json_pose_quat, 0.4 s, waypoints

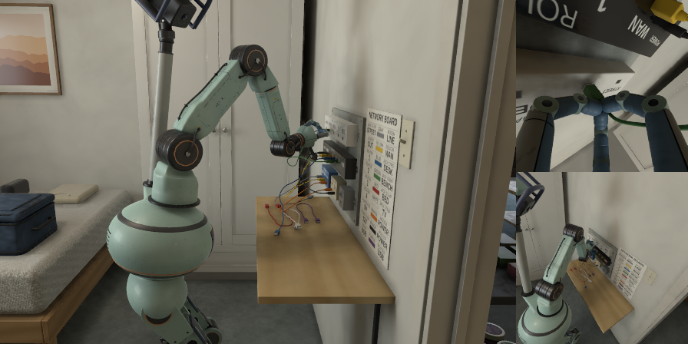R 588 240 1148, 86 48 18, -49 87 2, 0, tips 0 -9 131, 9 2 133, -6 2 134. Base. Camera -145 -1226 1344, 29 93 -23, 96 -30 1
{"arm": {"position": [0.588, 0.240, 1.148], "rotation": [0.740, -0.154, 0.622, 0.202], "gripper": 0.000, "thumb": [0.000, -0.009, 0.131], "index": [0.009, 0.002, 0.133], "middle": [-0.006, 0.002, 0.134]}, "base": [0.000, 0.000, 0.000]}

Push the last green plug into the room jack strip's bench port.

{"arm": {"position": [0.598, 0.236, 1.148], "rotation": [0.743, -0.150, 0.620, 0.201], "gripper": 0.005, "thumb": [0.000, 0.001, 0.123], "index": [-0.010, -0.005, 0.117], "middle": [0.016, -0.009, 0.115]}}
